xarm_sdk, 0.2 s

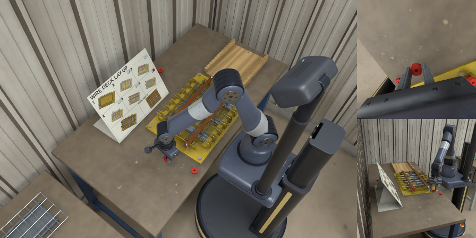R 364 285 942, 0 1 -100, 99 -17 0, 29. Base. Camera -95 801 2220, 35 -46 -81, -80 -61 0
arm.set_servo_cartesian([364.3, 284.7, 942.0, -180.0, -0.4, 80.3])
arm.set_gripper_position(221)
base.move(0.0, 0.0, 0.0)

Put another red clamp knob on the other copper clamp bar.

arm.set_servo_cartesian([361.9, 255.3, 958.4, -180.2, 0.1, 107.8])
arm.set_gripper_position(3)
base.move(0.0, -0.1, 0.0)
